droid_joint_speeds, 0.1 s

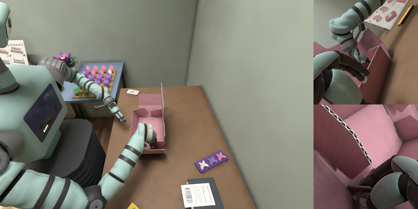R joints 48 15 -43 86 68 -92 -4, 486 10 22, 22 -27 -94, 14 96 -24, 0, tips 14 32 104, 17 43 104, 3 44 105. L joints -16 54 -19 138 60 -26 -19, 306 168 66, 41 -32 -85, -48 72 -50, 52, tips 12 -7 104, 17 -72 105, 3 -72 105. Torso joints 273. Base. Camera 477 -419 725, 4 73 -68, 100 -7 -1

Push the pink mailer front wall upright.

[0.00, 0.00, 0.00, 0.01, 0.00, -0.01, 0.01, 1.00, -0.009, 0.001, -0.001, 0.000, 0.000, 0.000, 0.000, 0.000, 0.000, 0.57, -0.13, -0.12, -0.41, 0.28, -0.16, -0.02, 0.34, 0.000, 0.000, 0.000, 0.000, 0.000, 0.000, 0.000, 0.000, 0.000, -0.002, 0.000, 0.000, 0.00]
